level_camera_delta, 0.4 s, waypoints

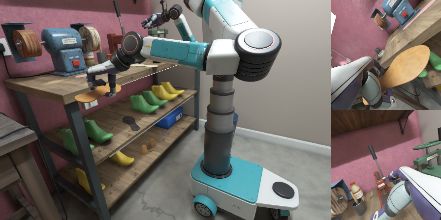R -134 -53 1260, -87 47 -17, -27 -17 95, 93, tips 15 -10 122, 21 103 119, 4 105 123, -13 105 119, -28 101 98. L -243 184 581, -33 94 -5, 92 31 -25, 21, tips 17 -19 108, 18 -78 106, 7 -32 71, -8 -29 64, -18 -31 57. Camera 1021, -2 41 91, 100 6 0

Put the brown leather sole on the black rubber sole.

R498545501 L500544500501500500485t502477491i503523490m500500499r500500500l501500501
